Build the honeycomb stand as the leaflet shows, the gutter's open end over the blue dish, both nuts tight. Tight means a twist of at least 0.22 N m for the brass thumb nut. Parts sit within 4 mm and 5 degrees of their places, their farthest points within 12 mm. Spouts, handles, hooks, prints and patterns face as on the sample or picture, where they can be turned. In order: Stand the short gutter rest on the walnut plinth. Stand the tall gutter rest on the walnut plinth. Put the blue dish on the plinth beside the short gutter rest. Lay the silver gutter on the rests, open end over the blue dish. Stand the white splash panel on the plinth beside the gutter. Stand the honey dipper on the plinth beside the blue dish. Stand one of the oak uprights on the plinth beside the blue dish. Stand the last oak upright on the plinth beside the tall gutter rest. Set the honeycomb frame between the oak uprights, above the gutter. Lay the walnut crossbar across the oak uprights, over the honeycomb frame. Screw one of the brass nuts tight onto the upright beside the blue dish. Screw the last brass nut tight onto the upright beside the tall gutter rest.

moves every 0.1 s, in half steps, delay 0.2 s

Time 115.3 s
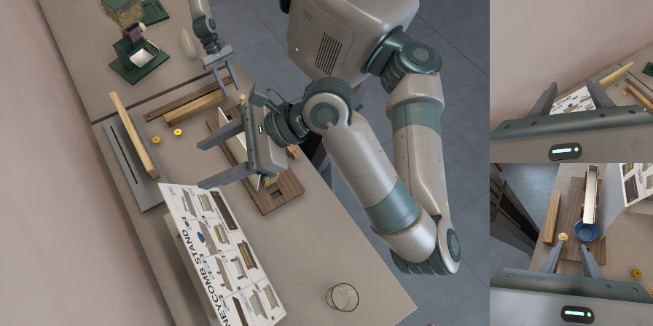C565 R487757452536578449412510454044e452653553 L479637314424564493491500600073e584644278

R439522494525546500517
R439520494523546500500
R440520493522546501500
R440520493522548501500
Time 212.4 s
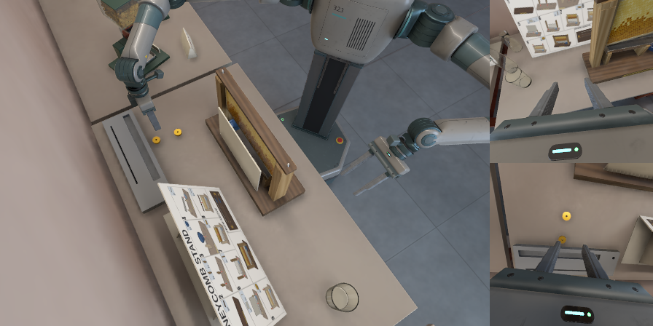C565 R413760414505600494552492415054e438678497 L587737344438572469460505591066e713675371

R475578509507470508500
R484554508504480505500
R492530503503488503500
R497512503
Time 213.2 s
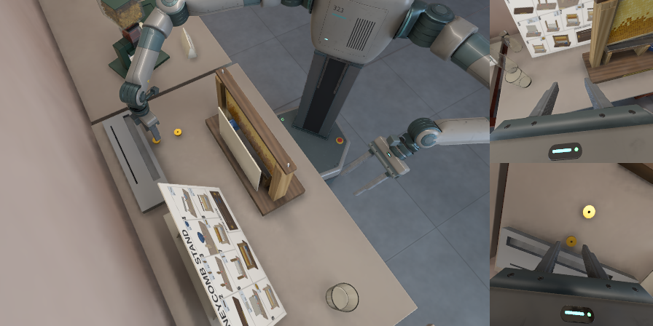C565 R406779416500600500571500429054e439685490 L587737343438572469460505591066e713675371

hold
hold
R503496501
Re502496493
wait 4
R503506501
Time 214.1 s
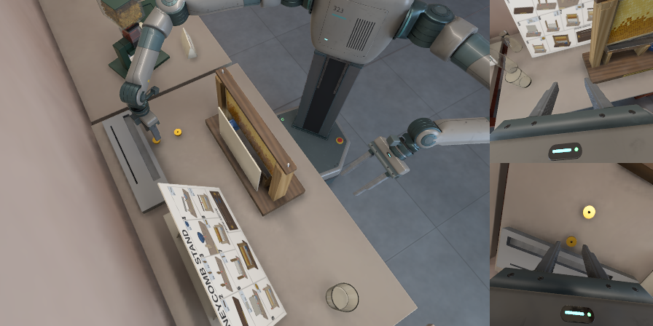C565 R407779416500600500571500429054e439684490 L587737344438572469460505591066e713675371

R503518501
R503538501
R503552501
R501560502
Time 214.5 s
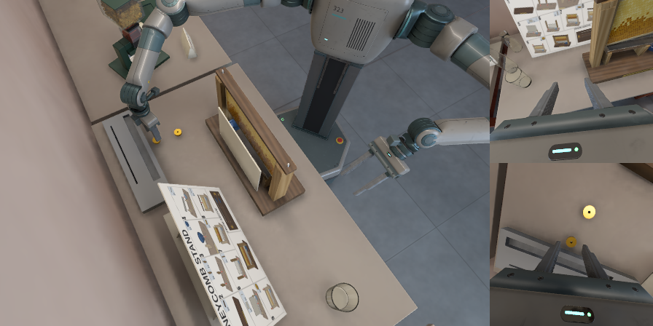C565 R407782416500600500571500429054e439686489 L587737344438572469460505591066e713675371

R501560502
R501548502
R503534501498500501500
hold
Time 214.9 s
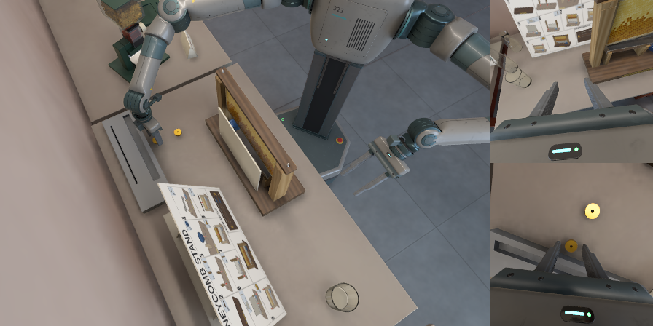C565 R407791416500600501571500429054e440689487 L587737343438572469460505591066e713675371

hold
hold
R501498502500500500471
hold
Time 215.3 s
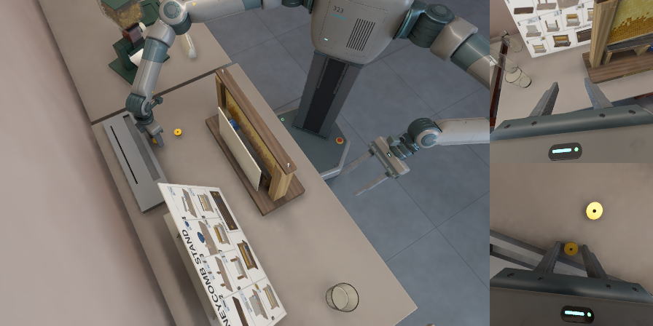C565 R407794416500600500571500429054e440692487 L587737344438572469460505591066e713675371

hold
R503498501
hold
R503498501500500500492
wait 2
R503494501
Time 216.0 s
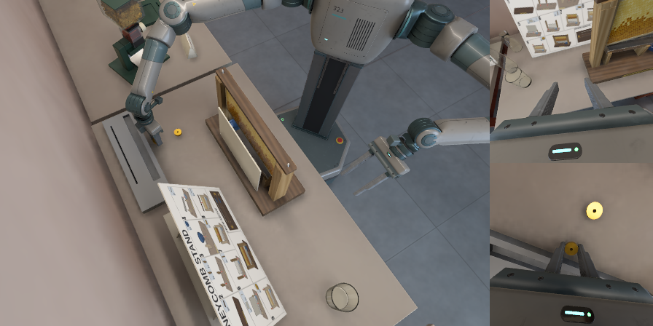C565 R407794416500600500571500429031e440692486 L587737344438572469460505591066e713675371

R503486501
R503472501
R503456503
R513438506500494500500
R525422510500488500500e492458531
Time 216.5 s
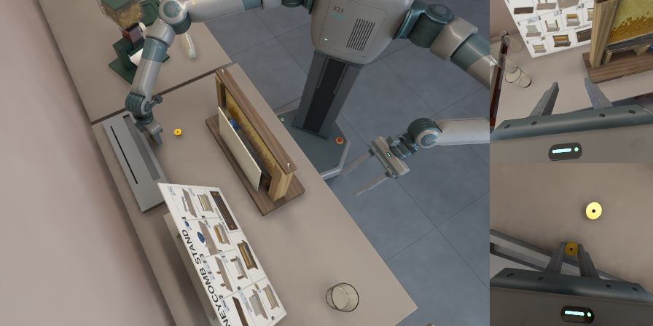C565 R407792416500600500571500429031e440691487 L587737343438572469460505591066e713675371

R542406517500480500500e489446540
R559392522500472500500e488444551
R571384526500466500500
R578380528500464500500
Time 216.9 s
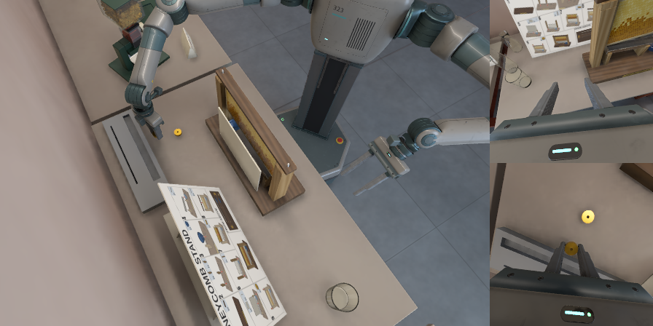C565 R412778417499600500577500436031e438682495 L587737344438572469460505591066e713675371

R580378529502462499500
R583376530501462497500
R583376530501460497500
R581376531501460497500
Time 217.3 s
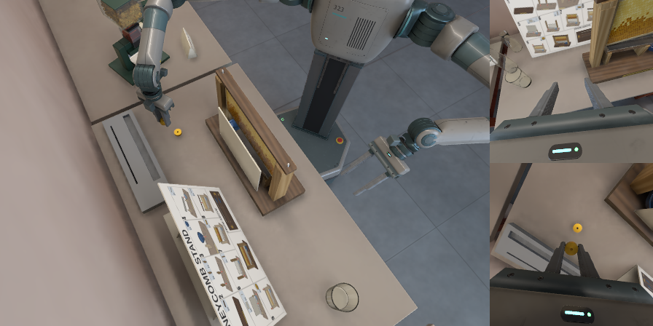C565 R424759421499600499588501453031e437675505 L587737344438572469460505591066e713675371

R581376531502460499500
R581376531502460499500e502462525
R583376530502460499500
R583376530502460499500
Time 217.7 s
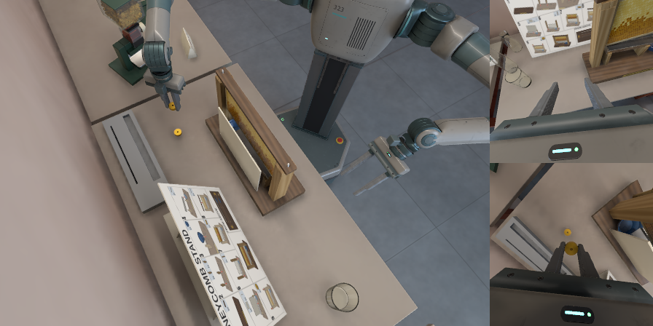C565 R437739426499600499596501474031e437670512 L587737344438572469460505591066e713675371

R583376530501460497500
R583378530501460497500
R587386531501460497500
R594396532502460499500e505462490
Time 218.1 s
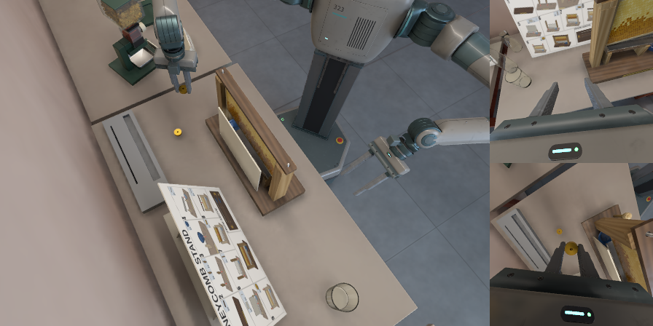C565 R448722430499600499600501492031e438666514 L587737344438572469460505591066e713675371

R604416537502460499500e505464490
R614436540502460499500e505466490
R617458543502464499500
R611474539501468497500
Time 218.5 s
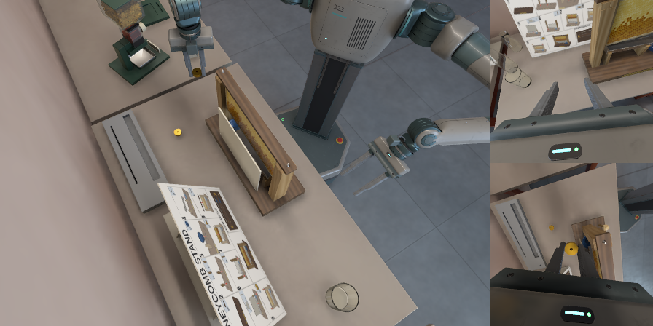C565 R465706436499600499599501517031e439659514 L587737343438572469460505591066e713675371

R590484532501474497500
R563490522501482497500
R537494515501490497500
hold
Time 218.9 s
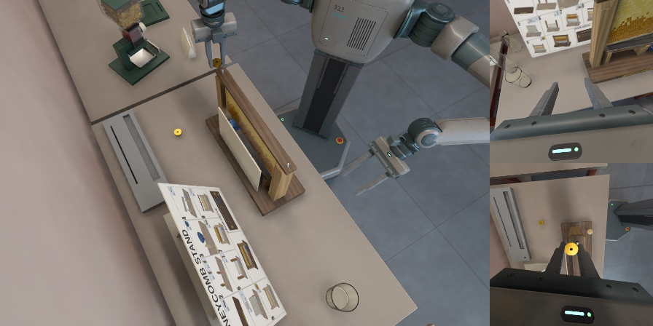C565 R480702441499600499595501532031e439656513 L588737344438572469460505591066e713675371

hold
hold
hold
R503500501
R503504501
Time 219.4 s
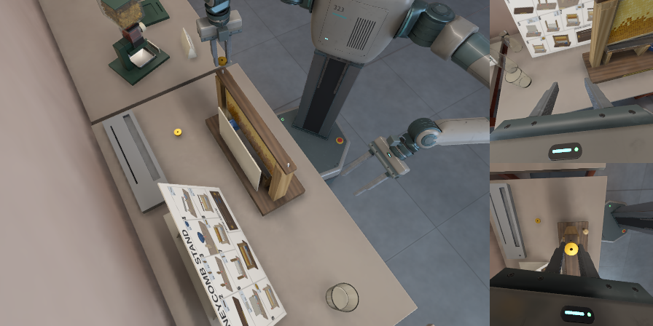C565 R482702442500600500594500534031e439656512 L587737344438572469460505591066e713675371

R503508501
R503510501
R501512502
R501514502
R501514502
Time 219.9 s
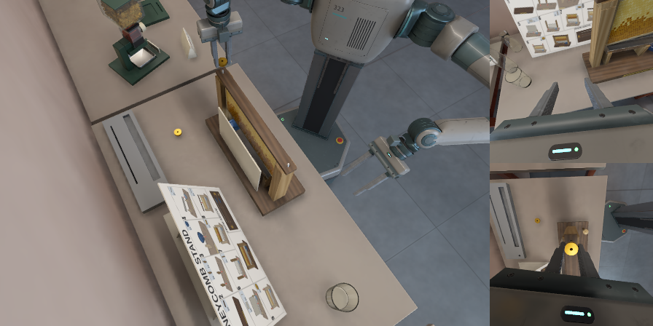C565 R482704442500600500594500534031e439657512 L587737343438572469460505591066e713675371

R503514501
R503512501
R503514503
R501514504
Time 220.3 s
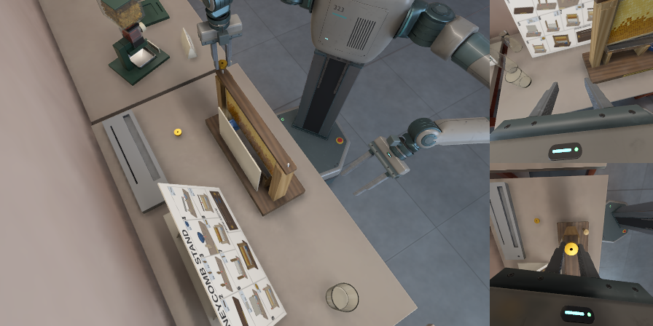C565 R482706442500600500594500534031e439658512 L587737343438572469460505591066e713675371

R501514504
R501514502
R501512502
R501512502
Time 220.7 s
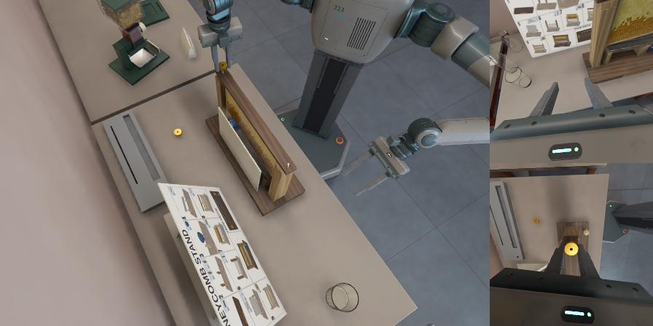C565 R482709442500600500594500534031e439659513 L587737343438572469460505591066e713675371

R503512501
R503514501
R503514501
R503514501
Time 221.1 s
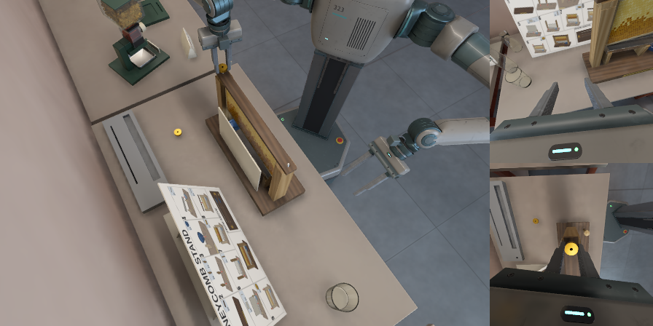C565 R482711442500600500594500534031e438660513 L587737343438572469460505591066e713675371

R503514501e500498500
R503498501e501500496
hold
hold
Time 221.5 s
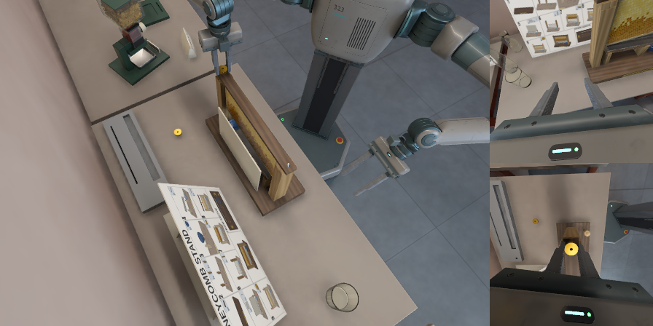C565 R482712442500600500594500534031e438660513 L588737344438572469460505591066e713675371

hold
hold
hold
R503498503500544500500
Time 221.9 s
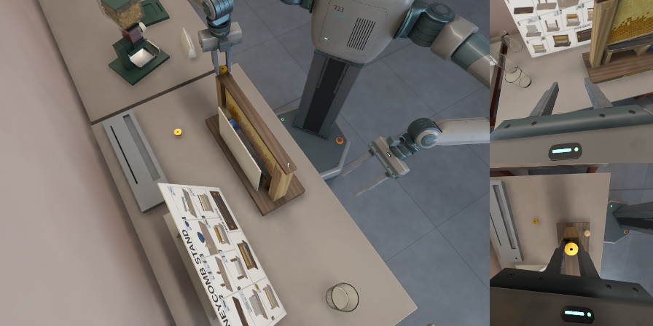C565 R482712442500600500594500534031e438661513 L587737343438572469460505591066e713675371

R503498503500590500500
R503498503500626500500
R503498501500642500500e501492497
R503498501500646500500
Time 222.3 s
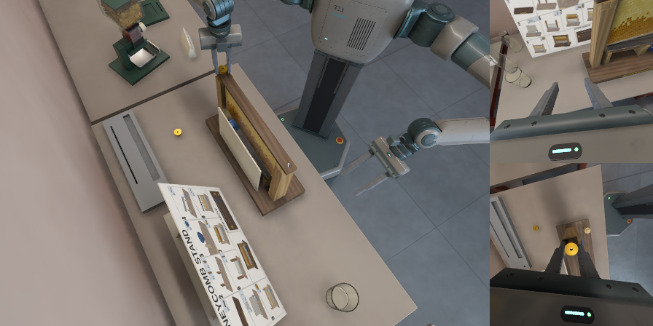C565 R482712442500600500600500498031e438661513 L587737343438572469460505591066e713675371

R503498501500648500500e501488502
R503498501500648500500
R503498501500648500500
R503498501500648500500e502488499
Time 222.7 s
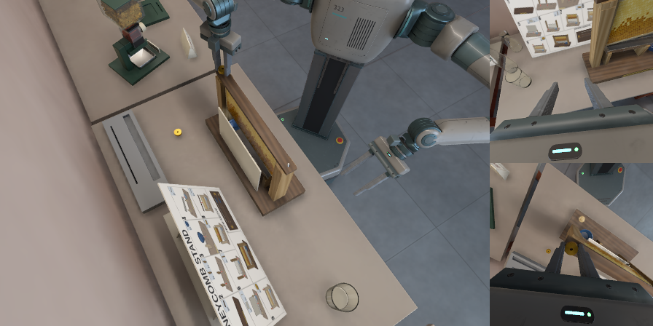C565 R482712442500600500567500426031e439659513 L587737344438572469460505591066e713675371

R503498501500648500500
R503498501500648500500
R503498501500648500500e501490502
R503498501500648500500
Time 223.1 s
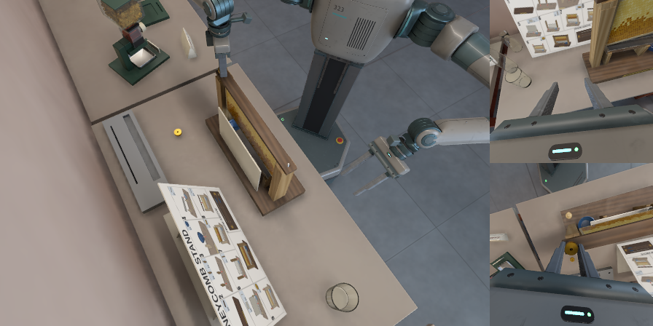C565 R482713442500600500492500400031e439657513 L587737344438572469460505591066e713675371

R503498501500648500500
R503496501500648500500e502490499
R503496501500648500500
R503496501500648500500
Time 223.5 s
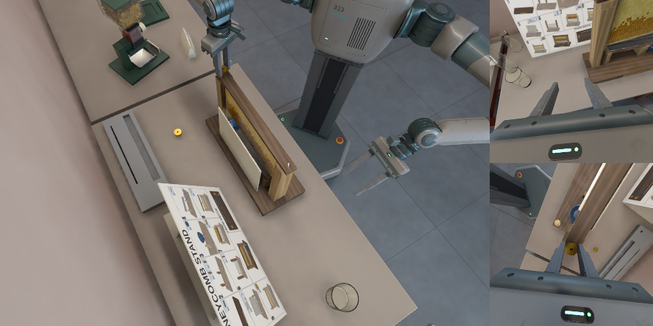C565 R482713441500600500422500438031e439656514 L587737344438572469460505591066e713675371

R503496501500648500500e501490502
R503496501500648500500
R503496501500648500500e503486501
R503496503500648500500
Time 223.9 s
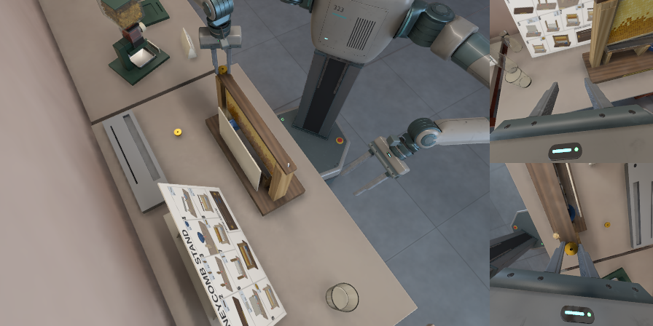C565 R482713441500600500401500514031e439655514 L587737344438572469460505591066e713675371

R503496503500648500500
R503496503500648500500e503488501
R503496503500648500500
R503496503500648500500
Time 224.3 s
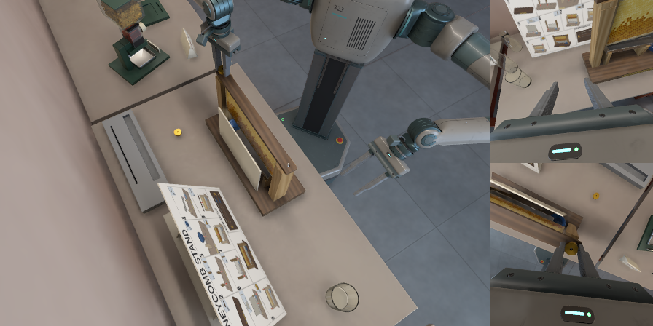C565 R482713441500600500443499582031e440653515 L587737343438572469460505591066e713675371

R503496503500648500500e503488501
R503496501500648500500
R503496501500640500500
R503496501500604500500
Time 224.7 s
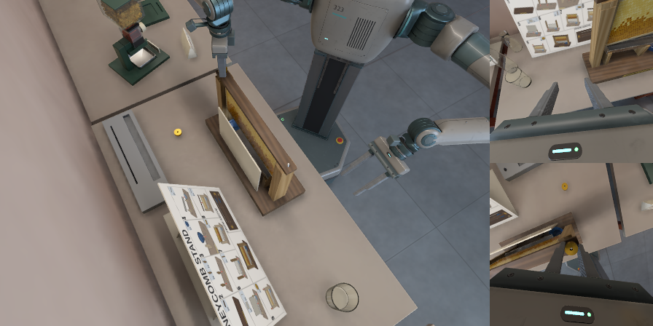C565 R482713442500600500521500598031e440652515 L587737343438572469460505591066e713675371

R503496501500560500510
R503498501500522500500
R503500501500496500500
R503500503500452500500e499500498
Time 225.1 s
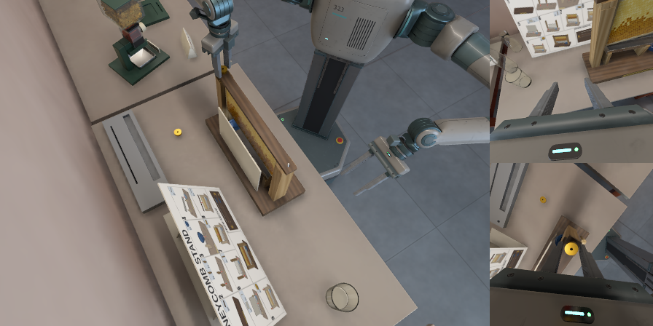C565 R482712442500600500561500580041e440651515 L587737344438572469460505591066e713675371

R501500504500408500500
R501498504500374500500e497506499
R501500502500358500500
R501498502500352500500e497508497
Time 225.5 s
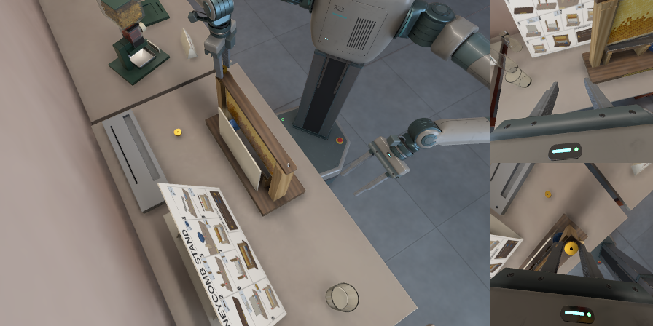C565 R482713442500600500527500596041e440652515 L587737343438572469460505591066e713675371

R501498502500352500500
R501498502500352500500
R501498502500352500500e498508494
R503500501500350500500
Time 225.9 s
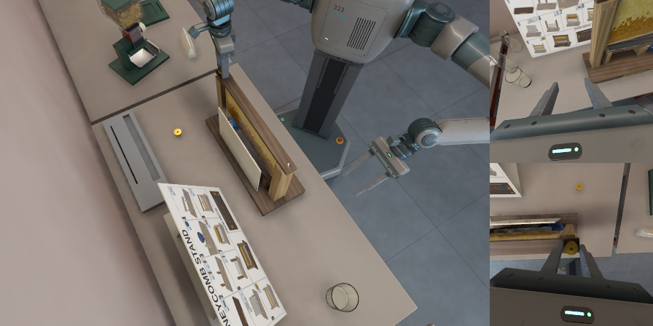C565 R482713442500600500448500586041e440653515 L587737343438572469460505591066e713675371

R503498501500350500500
R503500503500352500500e499506496
R501498502500352500500
R501498502500352500500
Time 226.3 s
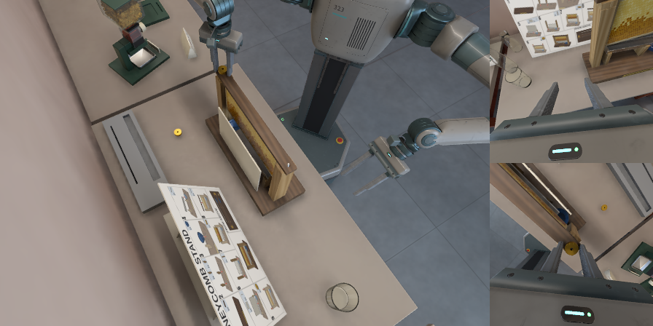C565 R482713441499600500402499520041e439655514 L587737343438572469460505591066e713675371

R501498502502350499500e496510495
R501498502502350499500
R501498502502352499500e497506497
R503498501500352500500
